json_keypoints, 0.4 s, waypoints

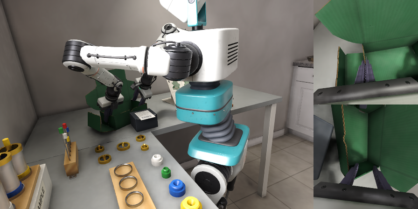R 511 -109 78, 60 -24 -76, 70 -29 65, 56. L 569 99 46, 53 -12 -84, -22 -98 0, 2. Base. Camera -226 771 441, 53 -79 -32, -84 -53 -9
{"right": {"points": [438.6, -80.2, 169.1, 484.3, -97.8, 53.1, 538.0, -119.8, 102.7]}, "left": {"points": [505.2, 112.8, 146.5, 566.2, 87.8, 45.6, 571.1, 109.6, 45.6]}, "base": [0.0, 0.0, 0.000]}

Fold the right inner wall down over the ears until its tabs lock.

{"right": {"points": [451.2, -76.4, 176.4, 487.0, -97.4, 57.1, 540.3, -130.6, 105.0]}, "left": {"points": [507.0, 115.5, 139.2, 566.8, 90.9, 37.6, 571.4, 110.6, 37.6]}, "base": [0.0, 0.2, 0.000]}
